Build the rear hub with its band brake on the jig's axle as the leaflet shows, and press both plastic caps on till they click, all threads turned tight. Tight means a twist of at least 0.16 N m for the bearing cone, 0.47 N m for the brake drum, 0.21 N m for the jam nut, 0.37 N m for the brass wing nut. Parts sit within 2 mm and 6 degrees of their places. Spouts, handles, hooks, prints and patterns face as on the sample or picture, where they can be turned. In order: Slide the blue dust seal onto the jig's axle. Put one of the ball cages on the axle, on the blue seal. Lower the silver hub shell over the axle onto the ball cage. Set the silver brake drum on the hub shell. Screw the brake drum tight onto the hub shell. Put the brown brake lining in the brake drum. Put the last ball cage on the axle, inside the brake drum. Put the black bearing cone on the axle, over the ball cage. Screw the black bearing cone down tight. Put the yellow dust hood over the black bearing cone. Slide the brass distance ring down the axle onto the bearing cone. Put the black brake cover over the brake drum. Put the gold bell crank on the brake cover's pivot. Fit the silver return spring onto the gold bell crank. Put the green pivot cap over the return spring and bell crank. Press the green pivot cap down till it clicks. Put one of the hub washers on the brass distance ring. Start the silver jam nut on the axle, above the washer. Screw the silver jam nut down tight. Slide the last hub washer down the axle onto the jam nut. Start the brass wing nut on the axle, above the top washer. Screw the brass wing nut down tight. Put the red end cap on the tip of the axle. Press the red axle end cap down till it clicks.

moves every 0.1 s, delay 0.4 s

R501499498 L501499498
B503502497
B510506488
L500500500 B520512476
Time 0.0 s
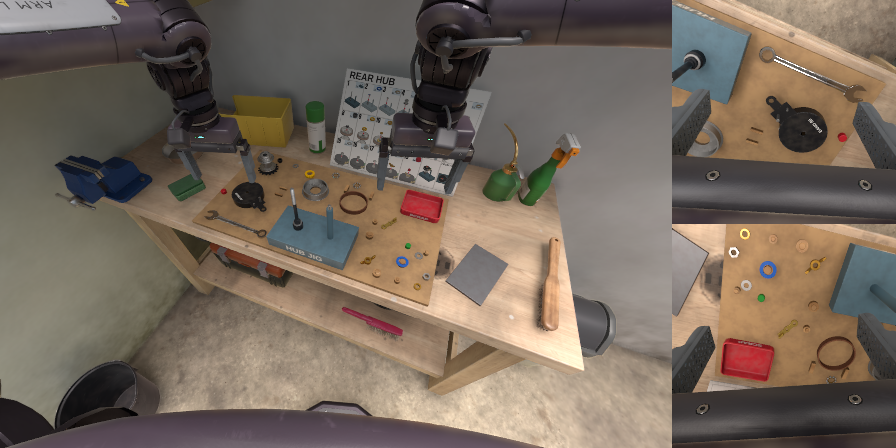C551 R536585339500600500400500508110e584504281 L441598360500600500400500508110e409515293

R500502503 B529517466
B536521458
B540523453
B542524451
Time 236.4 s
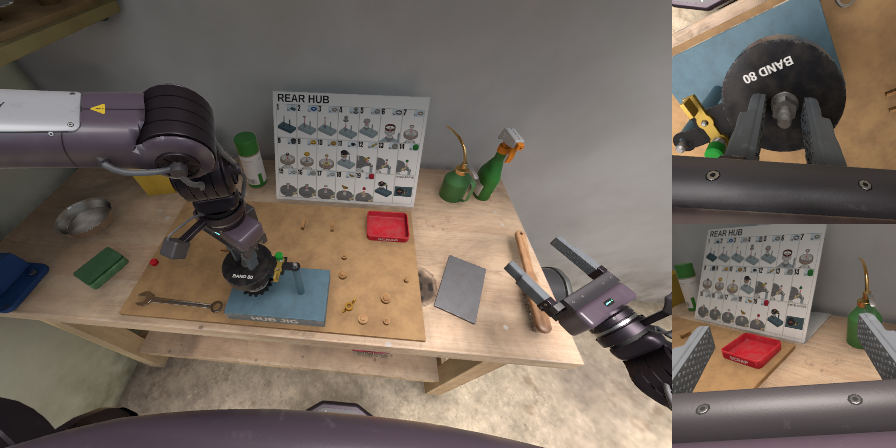C551 R589603316456500590590500544110e629539213 L457614318499600500416499554020e394523286

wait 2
L499500499500514500500
L499500499500529500500e502496500
L499500499500540499500
L499500499500548500500e503494499
L499500499499552500500
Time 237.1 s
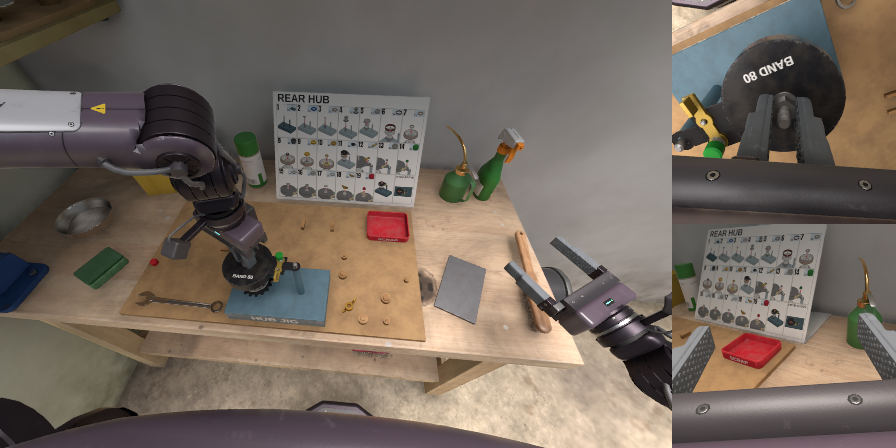C551 R589603316456500590590500544110e629539213 L457614318499600500421499561016e394523287

L499500499499553500500
L499500499499553500500e504493500
L499500499499552500500
L499500499499552500500
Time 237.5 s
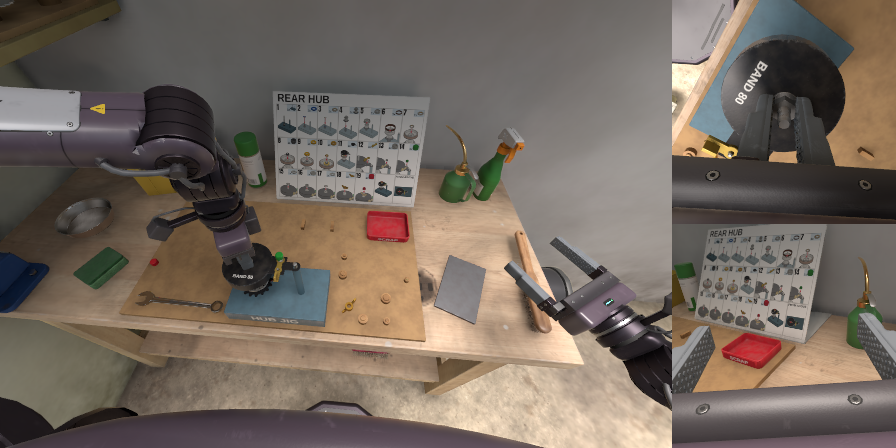C551 R589603316456500590590500544110e629539213 L457614318499600500477500597016e395520286

L499500499499553500500e504493499
L499500499499553500500
L499500499499552500500
L499500499499552500500e500503503
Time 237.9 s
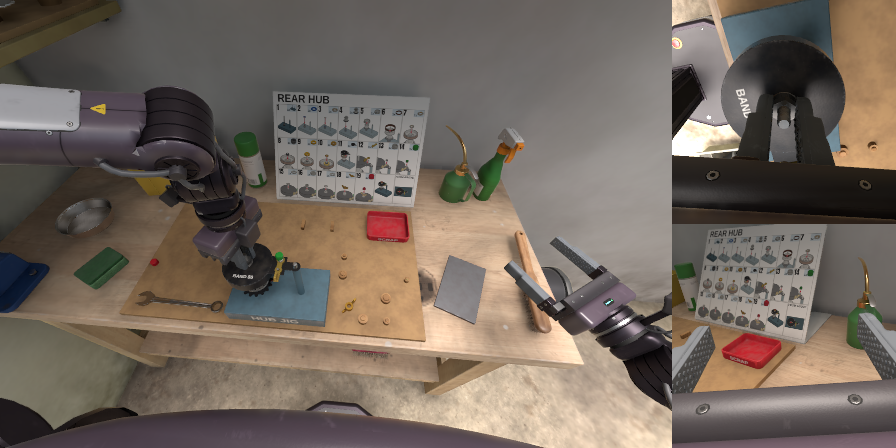C551 R589603316456500590590500544110e629539213 L457614318499600500554500584016e396518285

L499500499499553500500
L499500499499553500500
L499500499499553500500
L499500499499552500500e501502502
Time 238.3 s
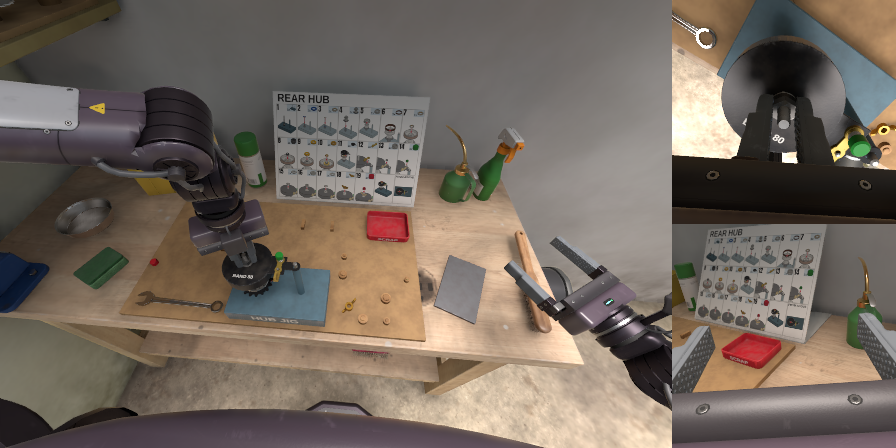C551 R589603316456500590590500544110e629539213 L457614318499600500598501520016e396517285

L499500499500552500500
L499500499500553500500
L499500499499553500500
L499500499499553500500e499503502
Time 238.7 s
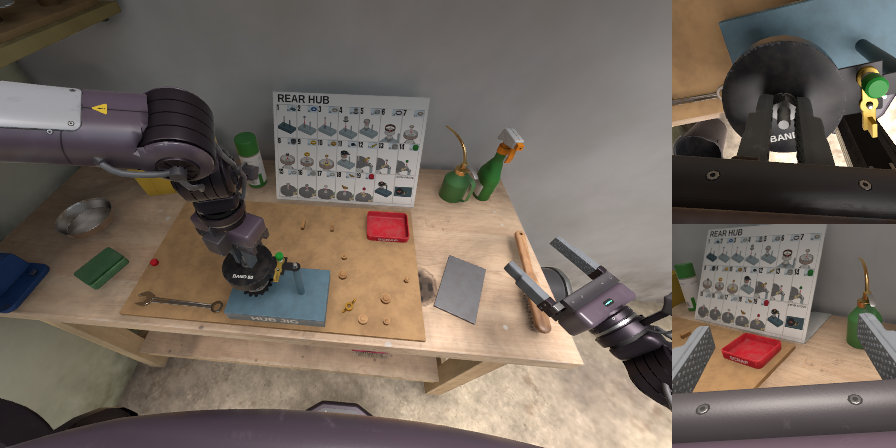C551 R589603316456500590590500544110e629539213 L457614318499600500583501444016e396517285

L499500499499552500500
L499500499499552500500
L499500499499552500500
L499500499499553500500e500501501
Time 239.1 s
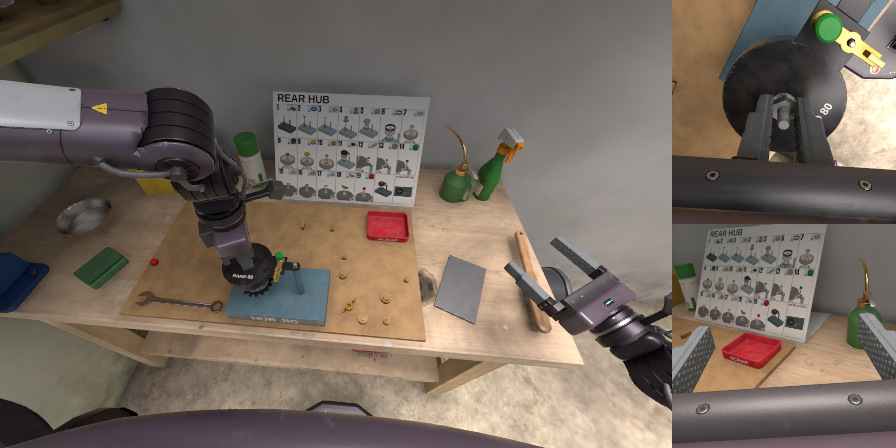C551 R589603316456500590590500544110e629539213 L457614318499600500518500402016e396517285

L499500499499551500500
L499500499499542500500
L499500499499530500511
L499500499499516500500
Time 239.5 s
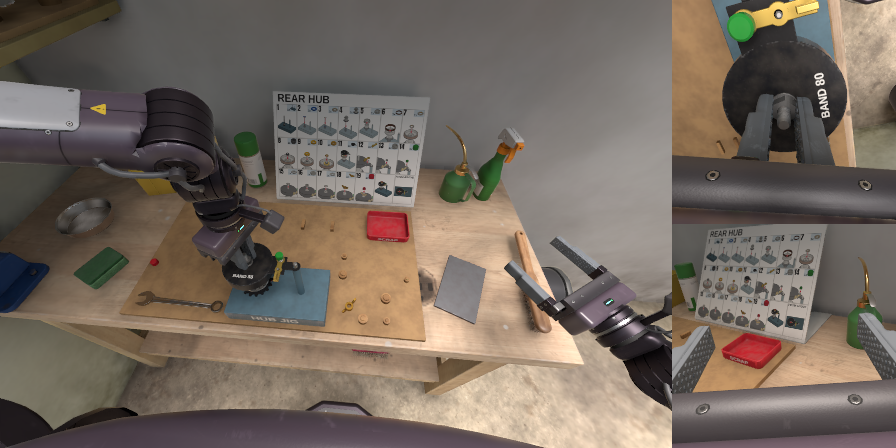C551 R589603316456500590590500544110e629539213 L457614318499600501442500419016e396517285

hold
hold
hold
hold
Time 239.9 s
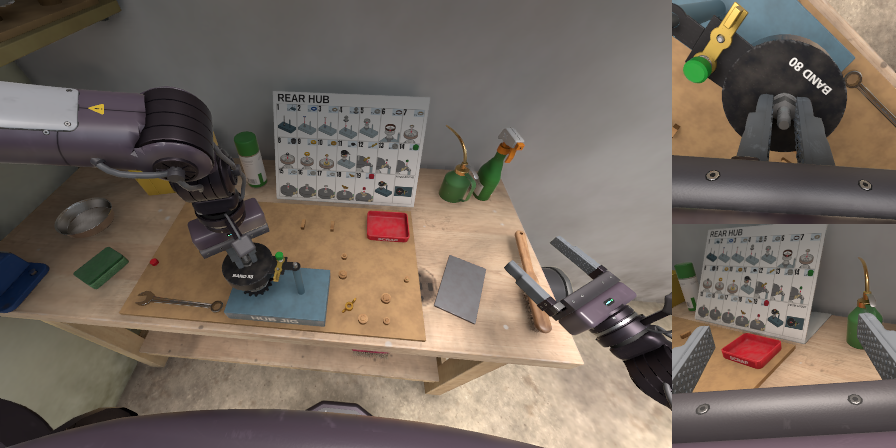C551 R589602316456500590590500544110e629539213 L457614318500600500411500453016e396517285

hold
hold
L498499499500487500500
L499499499500472500500
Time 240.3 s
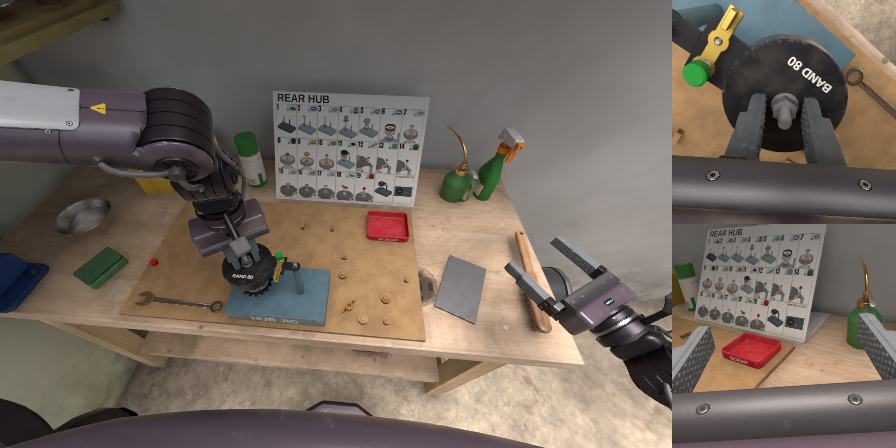C551 R589602316456500590590500544110e629539213 L457614318500600500411500454027e397516285

L499500499500459500500
L499500499501451500500
L499500499501448501500e500504503
L499500499500448500500
L499499499500448500500
